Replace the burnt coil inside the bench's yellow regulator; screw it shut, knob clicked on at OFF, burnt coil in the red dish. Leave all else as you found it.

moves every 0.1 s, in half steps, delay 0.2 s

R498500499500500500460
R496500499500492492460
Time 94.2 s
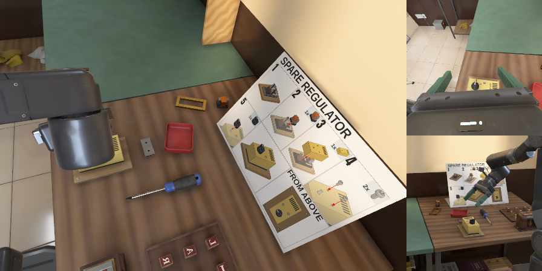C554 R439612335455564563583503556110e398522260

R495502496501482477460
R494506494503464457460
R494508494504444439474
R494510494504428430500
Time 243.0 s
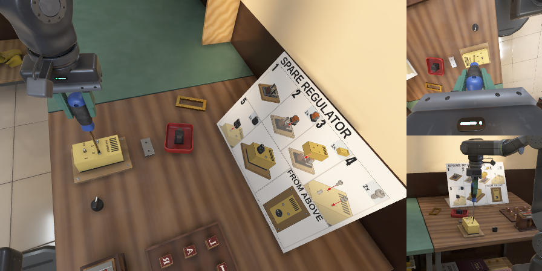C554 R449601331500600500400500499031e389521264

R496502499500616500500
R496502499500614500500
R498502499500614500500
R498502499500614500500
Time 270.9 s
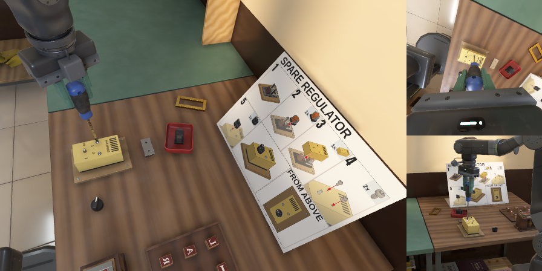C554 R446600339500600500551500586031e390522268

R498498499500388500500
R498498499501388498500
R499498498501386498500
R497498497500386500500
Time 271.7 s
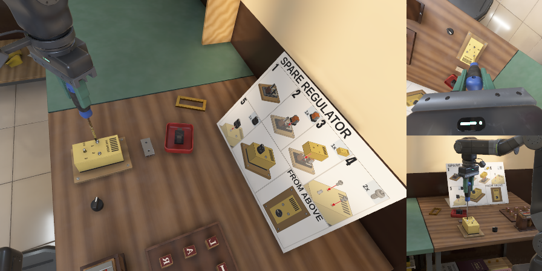C554 R446600339500600500407500536031e389522267

R499498498501388498500
R499498498500388500500
R500498500500386500500
R500498500500386500500
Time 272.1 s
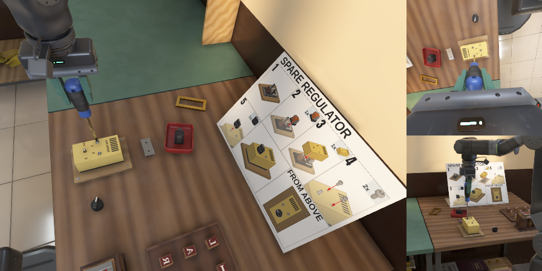C554 R445600339500600500412500452031e389522267

R498500499501394498500
R498506499501436498500
R497510497500486500500
R499508498500544500500
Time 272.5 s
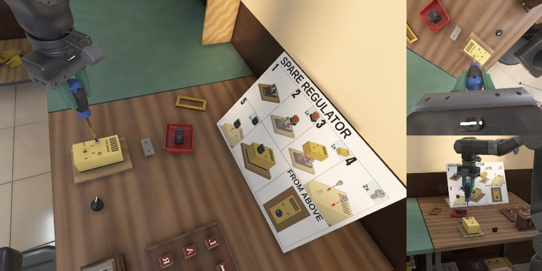C554 R446600339500600500473500404031e389522268

R499502498500590500500
R498502499500610500500
R498502499500614500500
R498502499500616500500
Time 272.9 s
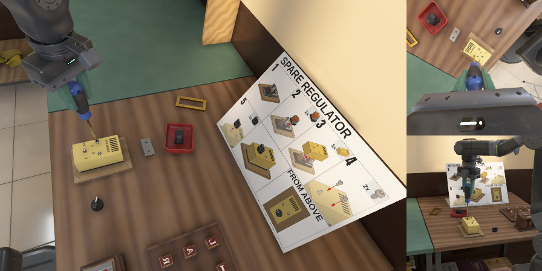C554 R446601339500600501436501423031e389522268

R498502499499616502500
R498502499499616502500
R498502499500614500500
R498502499500614500500
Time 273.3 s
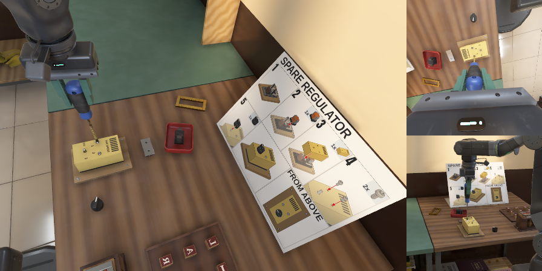C554 R446601339500600500400500499031e390522268

R498502499500616500500
R498502499500616500500
R499502498500616500500
R499502498500614500500
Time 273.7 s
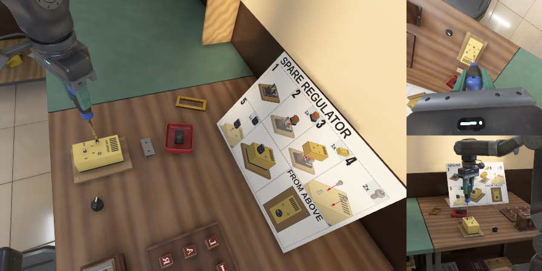C554 R445601339500600500435500576031e390522268

R498502499500614500500
R498502499500616500500
R498502499500616500500
R498502499500616500500
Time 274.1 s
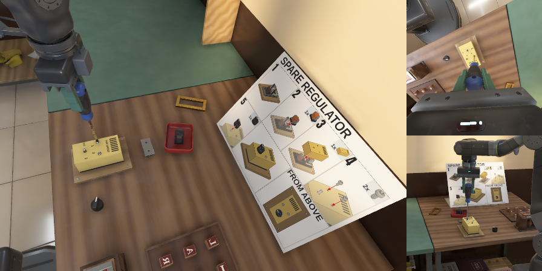C554 R445601339500600500515500599031e390522268

R498502499500614500500
R499502498500614500500
R499502498500616500500
R499502498500616500500
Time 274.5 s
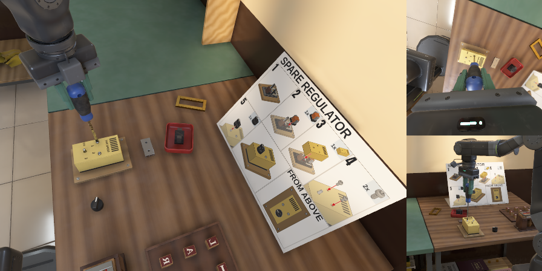C554 R445601339500600500585500553031e390522268

R498502499500608500500
R498502499500568500500
hold
hold
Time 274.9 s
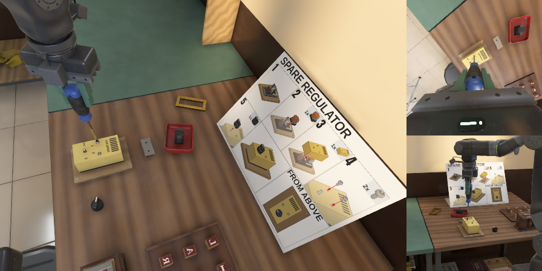C554 R445601339500600501597500476031e389522268

hold
R498494499
R498488499500494500500
R499490498500454500500
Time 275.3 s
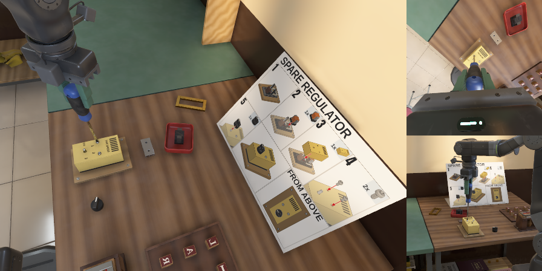C554 R445601339500600500596500472031e389522268

R499496498500410500500
R498498499500390500500
R498498499500386500500
R498498499500388500500
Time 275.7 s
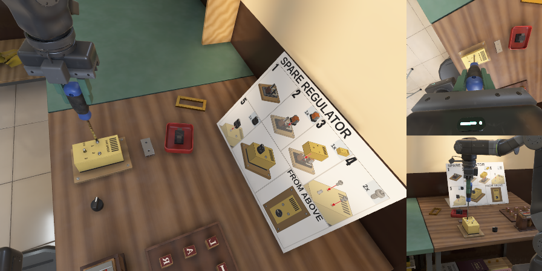C554 R446600339500600500596500528031e389522267

R499498498500388500500
R499498498500386500500
R499498498500386500500
R498498499500388500500
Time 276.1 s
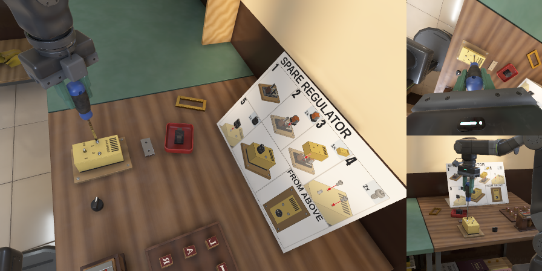C554 R446600339500600500541500591031e389522267

R498498499500388500500
R498498499501386498500
R499498498501386498500
R499498498498388499500
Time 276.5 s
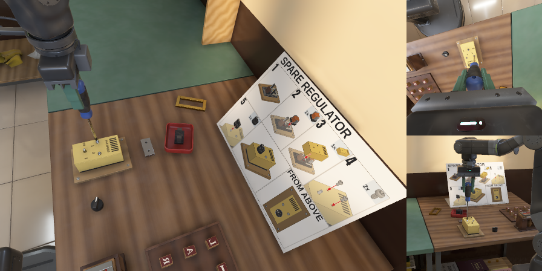C554 R446600339500600500457500590031e389522267

R499500498498388499500
R498500499500386500500
R498498499500386500500
R498498499500388500500
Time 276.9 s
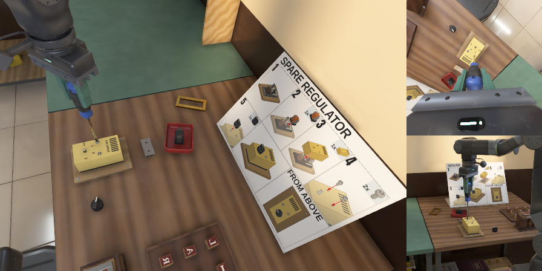C554 R446600339500600500403500526031e390522268

R498498499500388500500
R499498498500386500500
R499498498500386500500
R498498499500386500500
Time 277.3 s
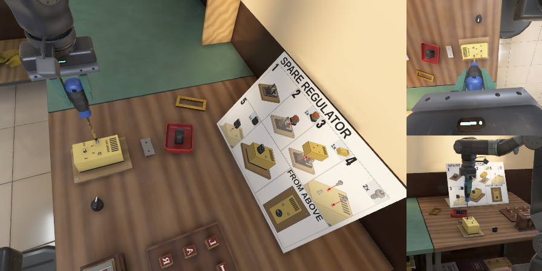C554 R446600339500600500418500443031e390522268

R498500499500394500500
R498506499502436501500
R499510498502486501500
R499508498501544498500
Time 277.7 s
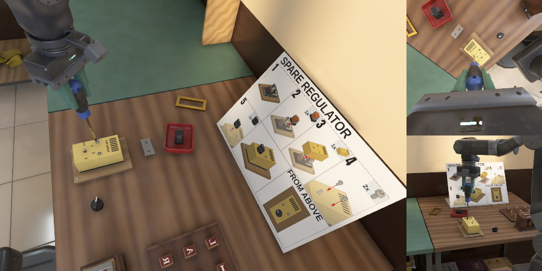C554 R446601339500600500475500403031e390522268

R498502499500590500500
R498502499499610502500
R498502499500616500500
R498502499500616500500
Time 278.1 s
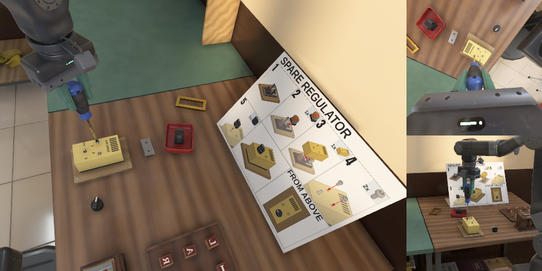C554 R446601339500600500428500430031e390522268

R498502499500614500500
R498502499500614500500
R499502498500616500500
R499502498500616500500
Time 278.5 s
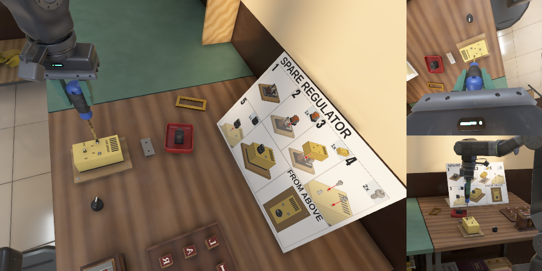C554 R445601339501600500400501510031e389522268

R498502499500616500500
R498502499500614500500
R498502499500614500500
R498502499500616500500
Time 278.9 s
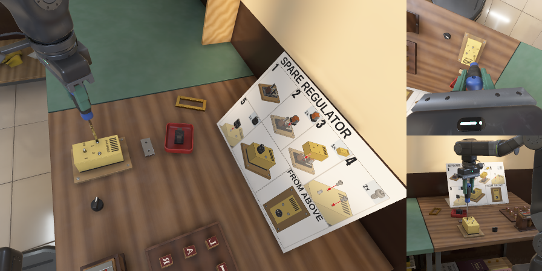C554 R445601339500600500443500582031e389522268

R498502499500616500500
R499502498500614500500
R499502498500614500500
R498502499500616500500
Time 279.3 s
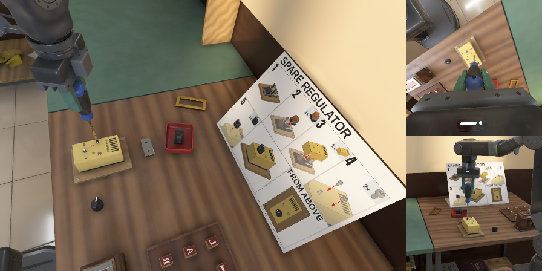C554 R445601339500600500526500597031e389522268

R500502500500616500500
R500502500500614500500
R499502498500614500500
R499502498500616500500
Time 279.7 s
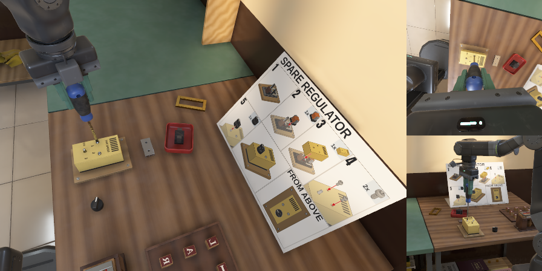C554 R446601339500600500590500543031e390522268

R499502498500608500500
R498502499500568500500
hold
hold
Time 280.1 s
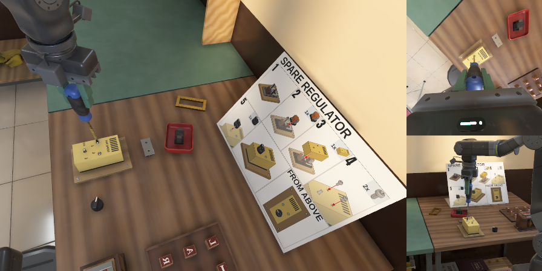C554 R446601339500600501596500473031e390522268

hold
R498494499
R498488499500494500500
R498488499500454500500
R499494498500410500500
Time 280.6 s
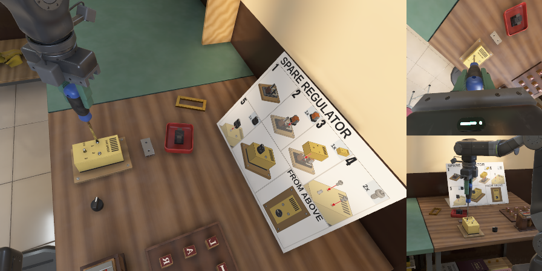C554 R445601339500600500596500473031e389522267

R499498498500390500500
R498500499500388500500
R498500499500388500500
R498498499500386500500
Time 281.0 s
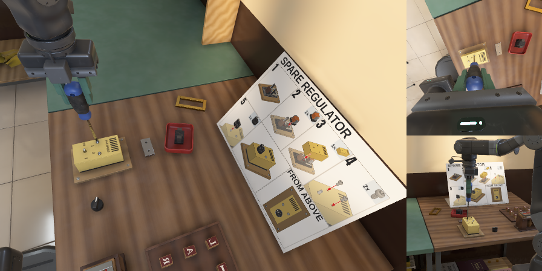C554 R445600339500600500592500538031e389522267

R499498498500386500500
R499498498500388500500
R499498498500388500500
R498498499501386498500
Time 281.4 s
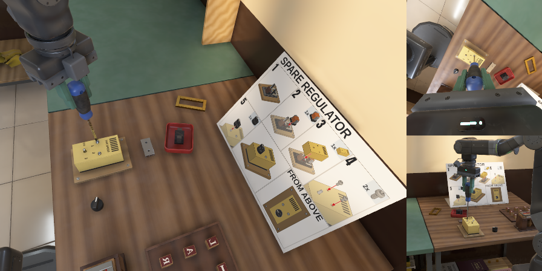C554 R445600339500600500531500595031e390522268

R498498499501386498500
R499498498498386499500
R499498498498388499500
R498500499500388500500
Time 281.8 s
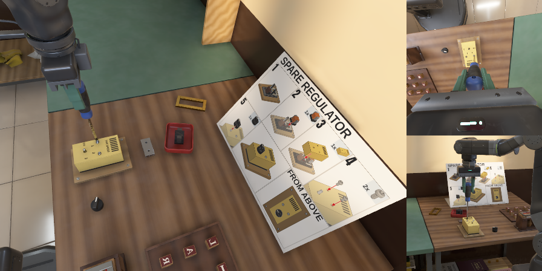C554 R445600339500600500447500585031e389522268

R498498499500386500500
R499498498500386500500
R499498498500388500500
R498498499500388500500
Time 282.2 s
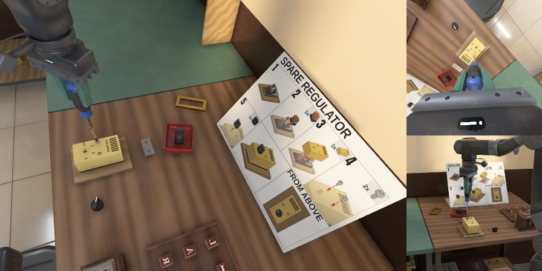C554 R446600339500600500401500515031e390522268

R498498499500386500500
R498500499500386500500
R499500498500386500500
R498500499501394498500
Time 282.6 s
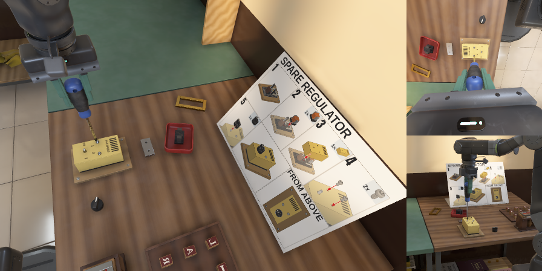C554 R446600339500600500425500434031e390522268

R498504499502436499500
R498510499500486500500
R501508498500544500500
R499502498500590500500
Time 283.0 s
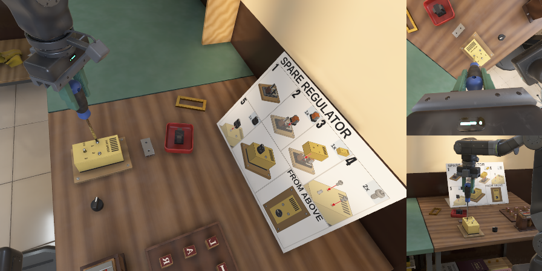C554 R446601339500600500475500403031e390522268

R499502498500610500500
R498502499500616500500
R498502499499616502500
R498502499500614500500
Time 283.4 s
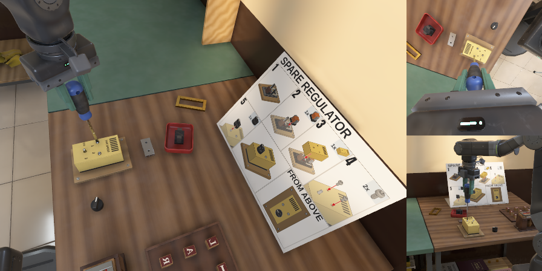C554 R446601339500600500421501439031e390522268

R498502499500614500500
R498502499500616500500
R498502499500616500500
R498502499500616500500
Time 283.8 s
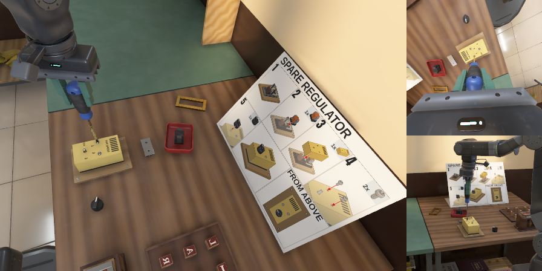C554 R446601339500600500402500520031e390522268

R499502498500614500500
R499502498500614500500
R499502498500616500500
R498502499500616500500
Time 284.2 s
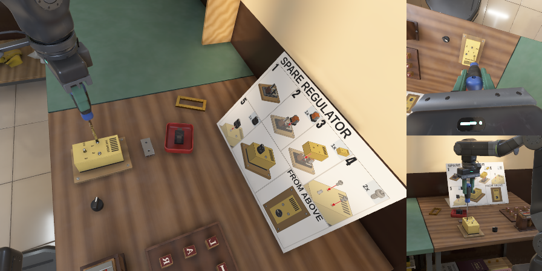C554 R445601339500600500452500588031e390522268

R498502499500616500500
R498502499500614500500
R498502499500614500500
R498502499500616500500
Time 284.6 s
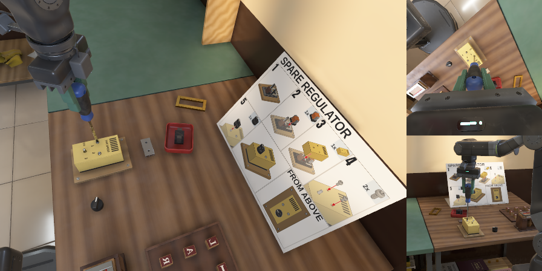C554 R445602339500600500536500593031e390522268

R499502498500616500500
R499502498500614500500
R499502498500614500500
R498502499500608500500
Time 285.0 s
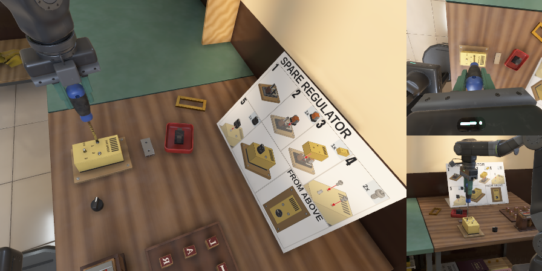C554 R445602339500600500594500533031e390522268

R498502499500568500500
R498502499500524500500
hold
hold
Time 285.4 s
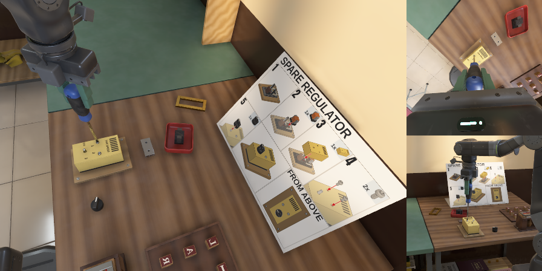C554 R445602339500600501596500472031e389522268

R499494498
R499488498499494502500
R498490499498454499500
R500496500500410500500
